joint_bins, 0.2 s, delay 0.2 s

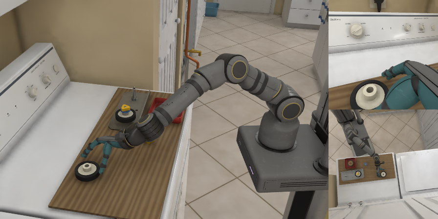R joints -4 48 25 73 93 -38 -33, 702 169 47, 56 40 -72, 58 -81 0, 81, tips 13 -11 103, 20 85 106, 5 89 105. Torso joints 529. Camera 571 1026 782, -8 -84 -54, -100 8 2

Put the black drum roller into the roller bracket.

128 129 128 126 128 128 127 255 128 128 128 128 128 128 128 128 128 128
